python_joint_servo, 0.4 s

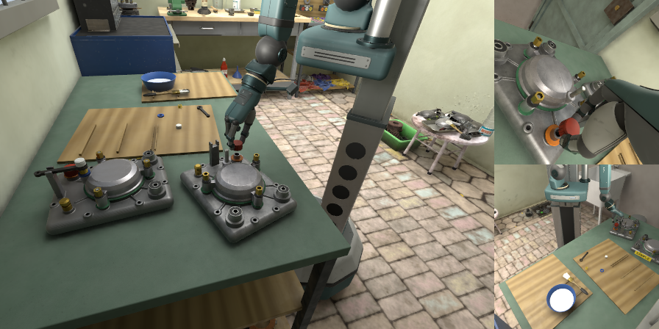R joints -75 44 129 -31 -8, 168 441 891, 8 -1 -100, 15 99 0, 13, tips 16 28 124, 16 67 125, 7 45 62. Torso joints 747. Base. Camera -133 946 1251, 38 -71 -59, -86 -50 6
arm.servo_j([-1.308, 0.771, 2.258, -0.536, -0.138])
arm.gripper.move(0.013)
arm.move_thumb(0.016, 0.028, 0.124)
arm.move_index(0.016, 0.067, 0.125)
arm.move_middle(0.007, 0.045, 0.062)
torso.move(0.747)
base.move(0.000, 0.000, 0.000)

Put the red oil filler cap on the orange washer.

arm.servo_j([-1.309, 0.795, 2.250, -0.554, -0.135])
arm.gripper.move(0.000)
arm.move_thumb(0.017, 0.043, 0.120)
arm.move_index(0.018, 0.052, 0.121)
